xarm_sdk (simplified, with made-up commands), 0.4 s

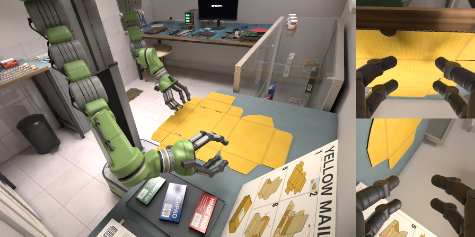R 752 -221 122, 58 78 -23, -21 42 88, 41, tips 19 -29 146, 18 29 146, -18 29 146, -18 -29 146. L 455 32 51, 61 0 -79, 1 100 0, 50, tips 19 33 147, 18 -33 147, -18 -33 147, -18 33 147. Base. Camera 895 -583 544, -48 63 -61, 83 54 -10
right.set_servo_cartesian([752.4, -221.1, 121.9, 104.9, 24.1, 149.7])
right.set_gripper_position(279)
right.move_thumb(18.8, -28.6, 146.1)
right.move_index(18.4, 28.8, 146.4)
right.move_middle(-18.4, 28.8, 146.4)
right.move_ring(-18.4, -28.8, 146.4)
left.set_servo_cartesian([455.5, 32.5, 50.6, 179.9, 37.9, 179.6])
left.set_gripper_position(334)
left.move_thumb(18.6, 32.9, 146.7)
left.move_index(18.4, -32.6, 146.8)
left.move_middle(-18.4, -32.7, 146.5)
left.move_ring(-18.4, 33.2, 146.6)
base.move(0.0, 0.0, 0.0)

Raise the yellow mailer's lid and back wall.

right.set_servo_cartesian([751.9, -220.2, 122.4, 105.1, 24.1, 149.7])
right.set_gripper_position(282)
right.move_thumb(18.8, -28.8, 146.1)
right.move_index(18.4, 29.1, 146.4)
right.move_middle(-18.4, 29.1, 146.5)
right.move_ring(-18.4, -29.1, 146.4)
left.set_servo_cartesian([455.6, 33.4, 45.3, 180.0, 37.9, 179.6])
left.set_gripper_position(335)
left.move_thumb(18.7, 33.2, 147.1)
left.move_index(18.4, -32.9, 146.8)
left.move_middle(-18.4, -32.7, 146.4)
left.move_ring(-18.4, 33.4, 147.0)
base.move(-0.1, -0.1, 0.0)
